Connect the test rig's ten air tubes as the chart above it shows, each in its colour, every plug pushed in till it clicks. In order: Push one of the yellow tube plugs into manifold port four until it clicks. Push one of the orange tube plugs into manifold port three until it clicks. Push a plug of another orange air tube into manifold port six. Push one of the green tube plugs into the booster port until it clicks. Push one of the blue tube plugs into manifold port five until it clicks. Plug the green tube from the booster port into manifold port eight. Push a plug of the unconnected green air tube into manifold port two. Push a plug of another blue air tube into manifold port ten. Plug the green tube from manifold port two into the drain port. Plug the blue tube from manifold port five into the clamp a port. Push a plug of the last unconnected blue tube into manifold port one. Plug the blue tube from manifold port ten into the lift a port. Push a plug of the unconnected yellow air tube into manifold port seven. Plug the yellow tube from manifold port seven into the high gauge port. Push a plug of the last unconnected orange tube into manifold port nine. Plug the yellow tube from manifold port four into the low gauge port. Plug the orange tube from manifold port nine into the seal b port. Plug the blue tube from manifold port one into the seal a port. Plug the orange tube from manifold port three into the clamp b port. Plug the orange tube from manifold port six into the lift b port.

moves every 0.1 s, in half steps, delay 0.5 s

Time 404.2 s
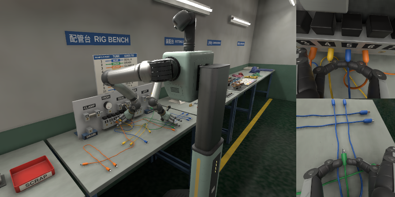C517 R548658582554574540569488428007t500484629i523600631m500509632r477603629e526544587 L446649569452576544569502572000t500513628i523404635m500498629r477403634e441542495

hold
R500482500497496501500 L492492510t500498500m500502499r500496497
R492452499495490502500 L499494504t500504501i500497498m500493501
R470420501489474506500 L502494501t500511501i500495497m500481501
R447398498483456510500 L506490496t500515502i500493495m500478501r500496496
R425404494482444512500e496384494 L517480483501496496500t500515502m500478501r500496496
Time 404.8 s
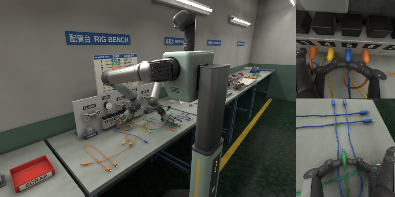C517 R548658582554574540569488428007t500484629i523602630m500509632r477601630e526544587 L446649569452576544569502572000t500513628i523404634m500498629r477404635e441542495

R409420489484436513500 L528468474504492491500t500513502m500481501r500496496
R398444485487432512500 L532462470508478475500t500511501m500485501r500496496
R393466487490430513500 L532466470509462461500t500503501m500497501
R392488491495430513500 L531472471509454456500t500498499m500503500
R389504496499430513500e497502497 L529474475507450455500m500505500
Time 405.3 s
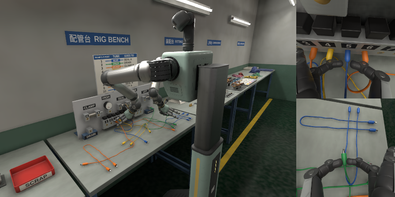C517 R539641582539581544585487449007t500484630i523602630m500509632r477601630e526528590 L446647569451575544568502573019t500521629i523398630m500484629r477401632e441542494

R391522503503430514500e505534519 L530476473505448455500m500504500
R395538509507432516500e517568543 L530478473505448457500e492496477
R397550519511434515500e528594563 L533480472501446460500
R408554530514442514500e547596571 L532480474499446461500
R428550540513456512500e551578561 L533484472496444462500
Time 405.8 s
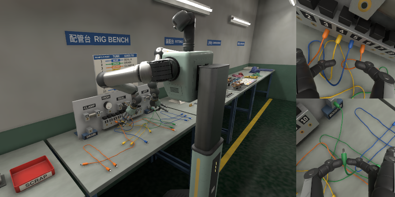C517 R509630579498587549599495512007t500484630i523602630m500509632r477601630e525510585 L454639560463585537541479589041t500530629i523397629m500471631r477401632e437543485

R442540543511470509500e546560547 L533484470493442463500e496488494
R458524535506484507500e536542534 L535484467490442466500r500496496e494476498
R474512526e529530525 L533484466487442467500e494472498
R490504515e518516514 L535486467485440468500e494474498
Re507506505 L535486467484442470500e499486497
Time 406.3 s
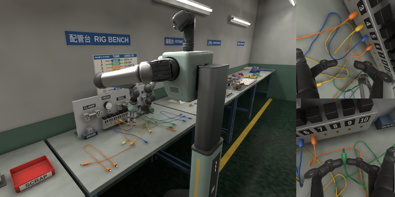C517 R481642584462581545576500565007t500484630i523602630m500509632r477601630e531527595 L462634553483595525483472594037t500528629i523397629m500474630r477401633e435543479

L538486466481442473500r500496496e497484497
L538488464478442474500e498486499
L538488464474442474500e499488502
L538490464471440475500e499492497
L538490464470442479500r500496496e500502496
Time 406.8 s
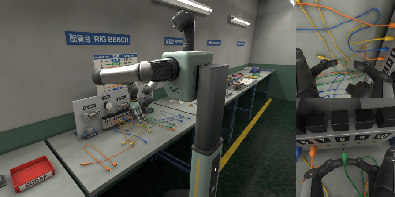C517 R472646592455577544569500572007t500484630i523602630m500509632r477601630e539537603 L472630544504599511430495571036t500528629i523397629m500474630r477402633e433538477

L540492460468444483500e499500497
R501498498 L542492459465444484500e499494502
L542492459463444485500e500506496
L544494461460446486500r500496496e501520496
L544498460458448487500e501524496
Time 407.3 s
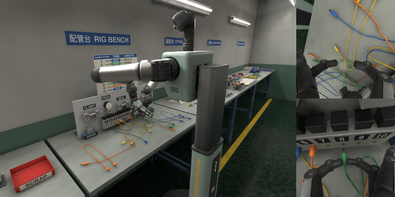C517 R472646592454577544569500572007t500484630i523602630m500509632r477601630e539537603 L482627534525597496406525521036t500528629i523397629m500474630r477402633e433534476

L544500460457450489500r500494494e501512503
L542502459454452490500e502512501
L538504464455456493500e503518503
L535512467458462496500r500496496
L528518474471474497500
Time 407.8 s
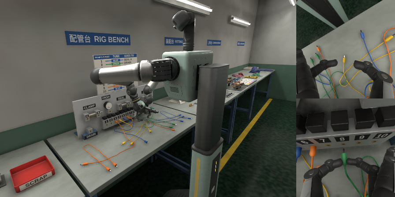C517 R472646592454577544569500572007t500484630i523602630m500509632r477601630e539537603 L494625523544588482414535462036t500528629i523397629m500474630r477402633e432536474

L519520484486486498500
L512514492
hold
Lr500496496
hold
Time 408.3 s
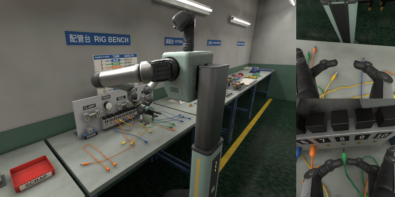C517 R472646592454577544569500572007t500484630i523602630m500509632r477601630e539537603 L504627513559575470440515421036t500528629i523397629m500474630r477401632e433541474

hold
R499498504503502503500
R494496509506504507500e506518502 Lr500496496
R494496509e511522504
R497498507e510514506
R495498507e506508502
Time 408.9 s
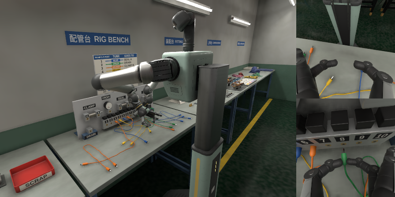C517 R472646592454577544569500572007t500484630i523602630m500509632r477601630e539537603 L505630511560574470443513418036t500528629i523397629m500474630r477402633e433544473

R493498508 Lr500496496
hold
R499498502
hold
Lr500496496
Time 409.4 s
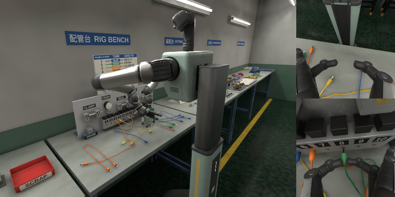C517 R470646594453575547571500571007t500484630i523602630m500509632r477601630e541540604 L505630511560574470443513419036t500528629i523397629m500474630r477402633e433544473

hold
hold
R495498507
R491496511
R488494514 Lr500496496
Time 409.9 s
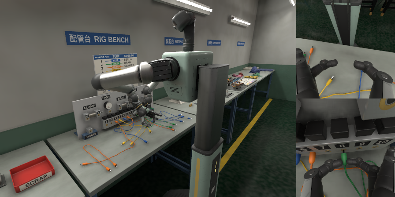C517 R469646594453575547571500571007t500484630i523602630m500509632r477601630e541540604 L505630511560574470443513419036t500528629i523397629m500474630r477402634e433544473

R487496516
R484494519
R480494522
R484494519 Lr500496497
R486494518i500505495
Ri500505495
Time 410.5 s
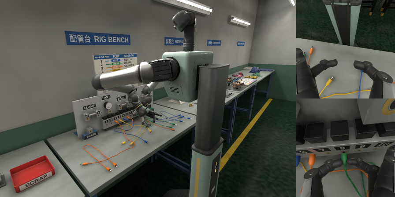C517 R468646595453575546570500571007t500484630i523602630m500509632r477601630e541540604 L505630511560574470443513419036t500528629i523397629m500474630r477403634e433544473

Lr500496496
Lr500496497
hold
hold
R494494510t500517490i500498502m500474480
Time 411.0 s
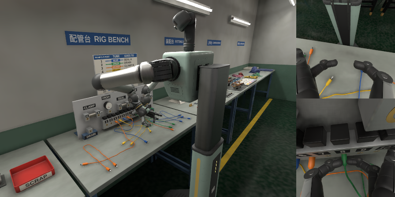C517 R467646597454576546571500571007t500484629i523603629m500509632r477601630e540540604 L506629511560574470443513419036t500528629i523397629m500474630r477402633e433544474

R499494504t500508496i500500501m500487492
R502494501t500500499m500499500
R506490496t500499500i500501499m500501500
R521474485500502500500
R542456472495502496500t500498500i500499501m500502500 L503498497
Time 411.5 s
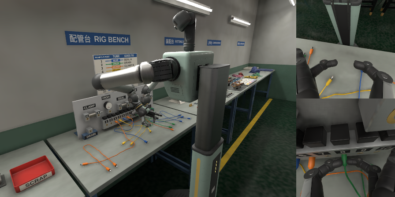C517 R467646597453576546570500571007t500484629i523607625m500509632r477601630e541540604 L506629511560574470443513419036t500528629i523397629m500474630r477398630e433544474

R575442470488508493500t500497500i500499501m500505500
R604438477479514487500t500495499i500498502m500508499r500501499 L504496500
R625444494478514485500t500492500i500498502m500510499 L513492512499498502500
R636454511478514485500t500490501m500511499e586452554 L524486527499496502500
R641464524479516483500t500490500i500498502m500510499e601458554 L541478547500494500500
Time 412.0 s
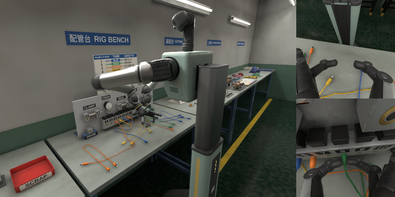C517 R468643596453575547571500570008t500484630i523607625m500509632r477601630e541539605 L505630512560574470443513419036t500528629i523397629m500474630r477397629e433544474

R640472533481516484500t500494500r500502498e617470552 L556476566500490500500
R638478536483514484500t500498499i500499501e634474543 L569480582500488500500
R639482541484512485500 L575486586500486500500
R638484543486512488500t500501500r500503497 L571500580500486500500
R637488545486512488500 L562516570501488498500
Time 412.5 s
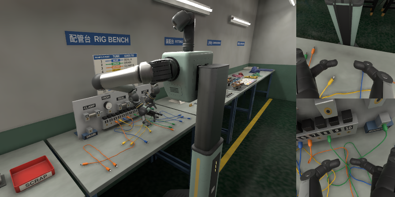C517 R496629591465586537578504563025t500477629i523604628m500519631r477601631e557529617 L507628514560574470444512418036t500528629i523397629m500474630r477397629e434545475

R625494542487510488500 L542524545
R610500538489510489500 L521526523502496501500
R582508527493506491500 L506518507
R552514516496504494500
R523510507 L497500497
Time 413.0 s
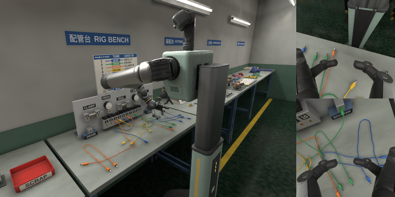C517 R534624602481595526586503552037t500472629i523603629m500526630r477601631e596523627 L525625535563574476454511412036t500528629i523397629m500474630r477397629e442548493

hold
hold
R501498498
hold
hold
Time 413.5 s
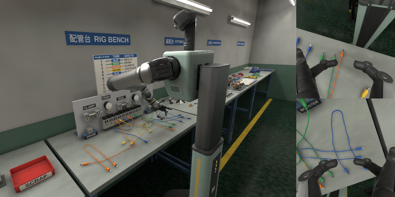C517 R560625610490598518589501545036t500472629i523603629m500526630r477601631e630526621 L531630542564574479457512411036t500528629i523397629m500474630r477397629e447553499

hold
hold
hold
hold
R499498497 L498498495
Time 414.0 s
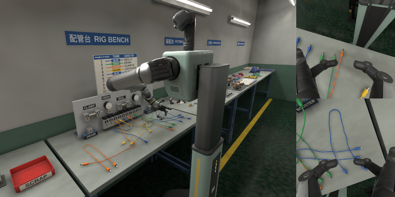C517 R561626611490598518589500545036t500472629i523603629m500526630r477601631e631526620 L531630542564574479457512411036t500528629i523397629m500474630r477397629e447553499

hold
R500498496
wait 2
B500499500
B500491500
B501478500
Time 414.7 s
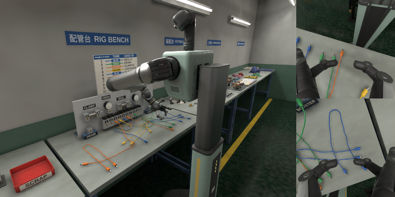C517 R561626611490598518589500545036t500472629i523603629m500526630r477601631e631526620 L531630542564574479457512411036t500528629i523397629m500474630r477397629e446553498

R504500501500500500500 L504500501 B502466500
B503462500
B502468499
B501481499
hold
hold
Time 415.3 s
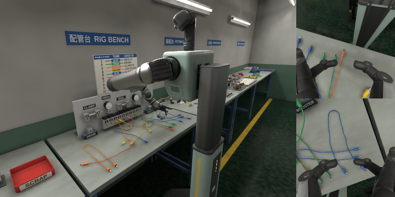C517 R562625613491598519589500545036t500472629i523603629m500526630r477601631e633526623 L532629544564574479457512411036t500528629i523397629m500474630r477397629e449553502

hold
hold
hold
hold
hold
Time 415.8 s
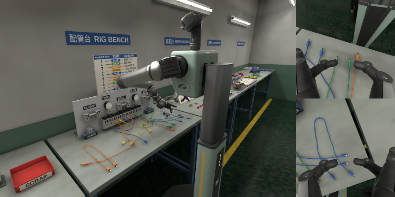C517 R573626626490598518589501545036t500472629i523603629m500526630r477601631e641526634 L543630557564574478456511411036t500528629i523397629m500474630r477397629e457553512

hold
hold
R498498495500502500500 L500502496
R501502496501510498500 L504520500
R503508497502518494500 L506542502
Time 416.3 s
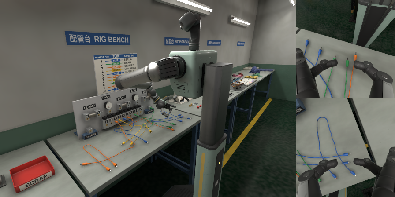C517 R572626624490598518589500545036t500472629i523603629m500526630r477601631e642526633 L542630556564574479457512411036t500528629i523397629m500474630r477397629e457553512

R500514494503532488500 L504572501
R498516488507546483500 L504590500
R497520486509556482500e367498526 L501582498
R498522484512560481500e357488513 L499558497
R500524485518562481500e345482500 L501530498
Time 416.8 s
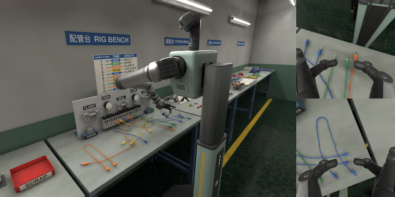C517 R572626624491598519591500542036t500472629i523603629m500526630r477601631e640526634 L542631555564574479457512411036t500528629i523397629m500474630r477397629e458554512

R502524486522560483500e346486486 L501508496502500501500
R502526486525560482500e359498476 L501498496
R502530486526560483500e364510463
R502538486530558484500e383532459
R499538487532554485500e392542452
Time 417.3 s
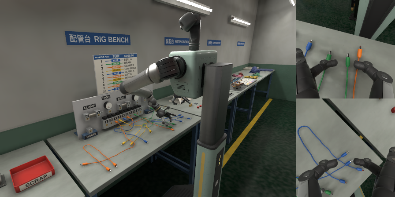C517 R572632622514596523599485500036t500472629i523603629m500526630r477601631e612524640 L542651556564573478457512411036t500528629i523397629m500474630r477397629e464563514

R499542487533548487500e408550450
R501548487530542489500e421556449
R502544490521528491500e446546459
R500536494512514496500e468536472
R502522494e484522485
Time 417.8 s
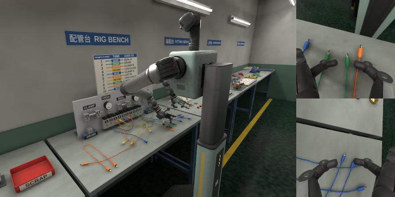C517 R573640618544585528579478443036t500472629i523603629m500526630r477601631e575526633 L543653556564574479457512411036t500528629i523397629m500474630r477397629e464564514

R503506497
hold
hold
hold
hold
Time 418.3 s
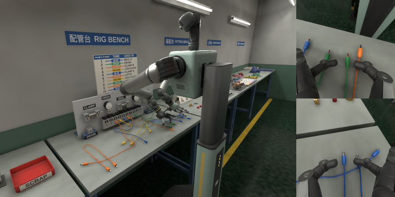C517 R573652616561574529555487417036t500472629i523603629m500526630r477601631e557538622 L543652556564574479457512411036t500528629i523397629m500474630r477397629e464564514

hold
R503500499 L502498501
hold
R503498499
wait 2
L501504498t500498500m500502500
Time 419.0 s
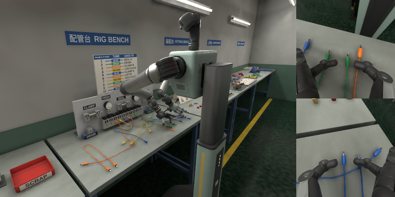C517 R573653616561574529555488417036t500472629i523603629m500526630r477601631e556538621 L543652556564574479457512411036t500528629i523397629m500474630r477397629e464564514

L499510497500502500500t500495500m500505500
L499514497
L499518497500502500500m500505500
L501520496t500497500m500505500
L501518496m500505500
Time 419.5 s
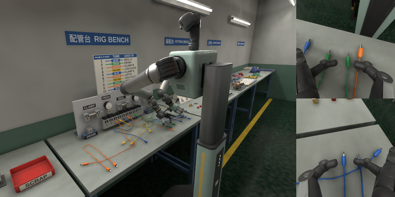C517 R573653616561574529555488417036t500472629i523603629m500526630r477601631e556538621 L543652556564574479457512411036t500528629i523397629m500474630r477397629e465564514

L501512498t500497500m500505500
L501508498t500497499m500505500
L501506498t500496499m500505500
Lt500496500m500505500
L502504501m500505500
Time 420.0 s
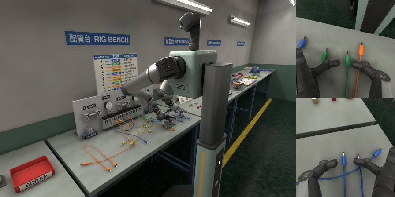C517 R573653616561574529555488417036t500472629i523603629m500526630r477601631e556538621 L542657556564574478455512411025t500523629i523397629m500480630r477397629e466566516

Lt500496501m500505500
Lt500496501m500505500
Lt500496501m500501500
Lt500494497i500502501m500510494r500503502
Lt500488493i500504504m500520486r500506505
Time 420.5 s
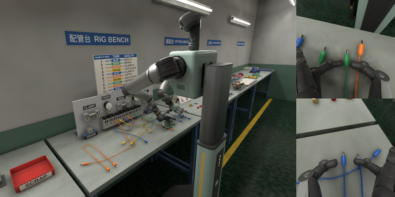C517 R573652616561574529555488417036t500472629i523603629m500526630r477601631e556538621 L542659556564574477455512411014t500519628i523397629m500487630r477397629e467567516

Lt500483489i500506505m500526479r500506505
Li500506505m500526480r500506505
Li500506505r500506505
L501504498i500506505r500506505
Li500496496m500527479r500497498
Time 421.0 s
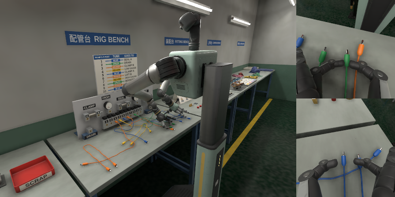C517 R573653616561574529555488417036t500472629i523603629m500526630r477601631e556539621 L542659556564574477455512411008t500516628i523399630m500491631r477399630e467567516

Li500493494r500493494
Li500494495r500492492
Li500494495r500495495
Li500494495r500498498
Li500494495r500499499
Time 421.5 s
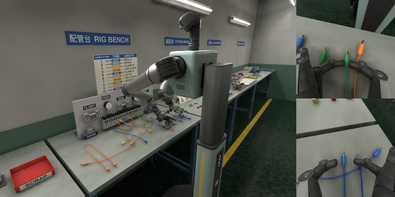C517 R573653616561574529555488417036t500472629i523603629m500526630r477601631e556538621 L542659556564574478456512411008t500516628i523406637m500491631r477401632e467567516

hold
hold
hold
hold
L497482497506504500500
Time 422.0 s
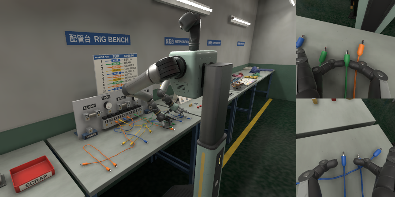C517 R573653616561574529555488417036t500472629i523603629m500526630r477601631e556538621 L542659556564574478455512411008t500516628i523399631m500491631r477396628e467567516

L491460496513510501500e475468492
L477442493526522504500
L464434488540534508500
L452436485548542509500
L445446482548546511500
L437452479546550514500
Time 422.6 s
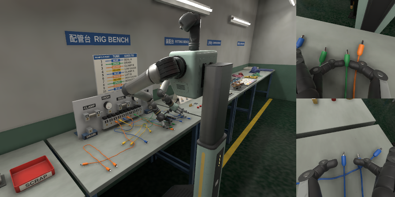C517 R573653616561574529555488417036t500472629i523603629m500526630r477601631e556539621 L542657556563574478454513412007t500516629i523396628m500491631r477397628e466566515

L435458478543552515500
L432466477541552516500
L430470476538552518500e473442455
L428474475537554521500e477442456
L428478475534556522500
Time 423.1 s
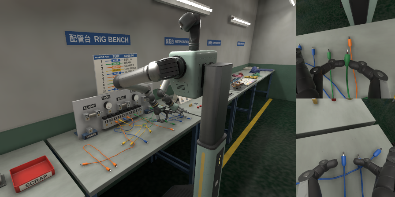C517 R573652616561574529555488417036t500472629i523603629m500526630r477601631e556538621 L531642554552584489428537440007t500516629i523396628m500491631r477397628e454550508

L428484475532556523500
L425486476531556525500
L426490475527556528500
L426492475525558529500
L427496477524558531500e494476446
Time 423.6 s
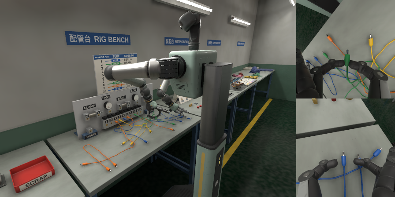C517 R573653616561574529555488417036t500472629i523603629m500526630r477601631e556538621 L512633548535594502406535498007t500516629i523396628m500491631r477397628e445533495

L427500479521558534500e496484447
L428504480518558535500
L428506480516558536500e496516436
L428508482512558539500e500522435
L431512483510556541500e501526438
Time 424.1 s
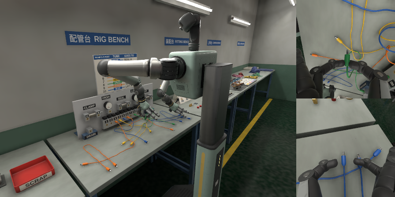C517 R573652616561574529555488417036t500472629i523603629m500526630r477601631e557539622 L491630542517597515415506553007t500516629i523396628m500491631r477397628e441525479

L432516486507556542500e507530440
L434516488505554541500
R502500501 L434520493502554544500e509528452
L437524496499554545500e510532459
L438526499498552547500e511528468
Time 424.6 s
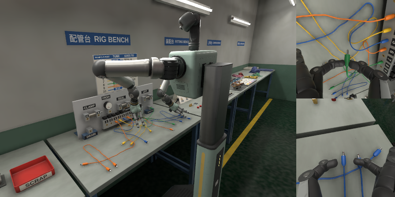C517 R573652616561574529555488417036t500472629i523603629m500526630r477601631e556538621 L470631538496596528459473587007t500516629i523396628m500491631r477397628e441525462

L440528504496550548500e510534476
L446528511493546545500e504532489
L451528515492542542500e501524509
L456524523495534535500
L464520526497522525500
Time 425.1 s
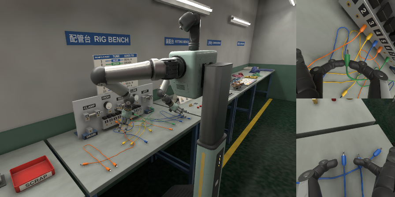C517 R573652616561574529555488417036t500472629i523603629m500526630r477601631e556538621 L451637535476589538519466592007t500516629i523396628m500491631r477397628e443533447

L470512527498512514500
L478506523
L490500515
hold
hold
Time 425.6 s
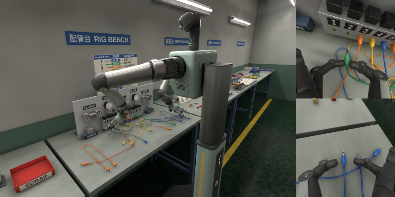C517 R573652616561574529555488417036t500472629i523603629m500526630r477601631e556538621 L435645539460579546563487576007t500516629i523396628m500491631r477397628e444539446

hold
hold
hold
hold
hold
